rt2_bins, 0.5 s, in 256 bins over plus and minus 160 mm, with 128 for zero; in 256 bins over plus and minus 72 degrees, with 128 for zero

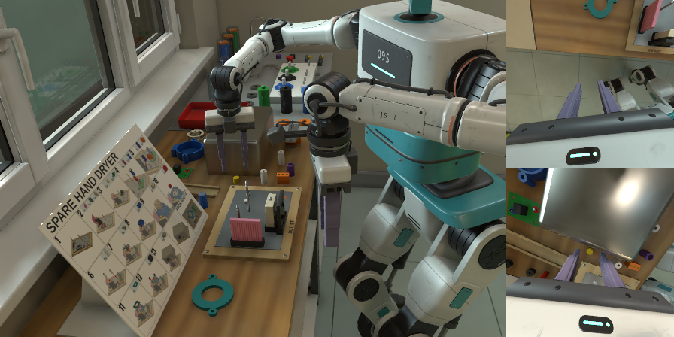R 434 -282 54, 0 0 -100, -97 26 0, 48. L 399 271 198, 0 0 -100, -26 -97 0, 40. Base. Camera 712 955 764, -22 -84 -50, -95 30 -8

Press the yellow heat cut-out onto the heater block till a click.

0 128 128 119 128 128 128 160 128 128 128 128 128 128 175 128 128 128
